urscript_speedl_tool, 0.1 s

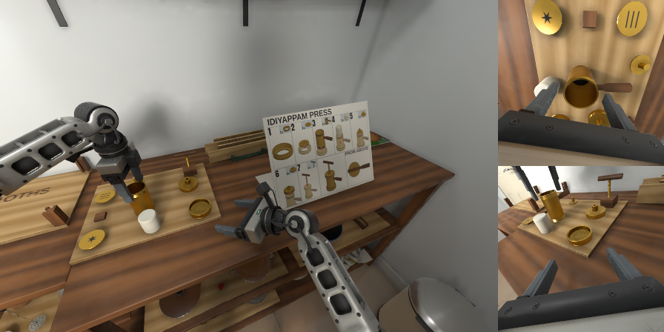R -54 428 332, -81 40 42, 46 0 89, 88. L -333 370 386, 0 100 1, -17 -1 99, 80. Base. Camera 482, 0 61 80, 100 0 0

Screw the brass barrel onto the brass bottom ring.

speedl(in_tool([0.000, 0.000, 0.000, 0.00, 0.00, 0.00]), a=5) # right
rq_move(51) # right
speedl(in_tool([0.001, -0.001, 0.028, 0.00, 0.00, 0.00]), a=5) # left
rq_move(69) # left
set_base([0.000, 0.000, 0.00])
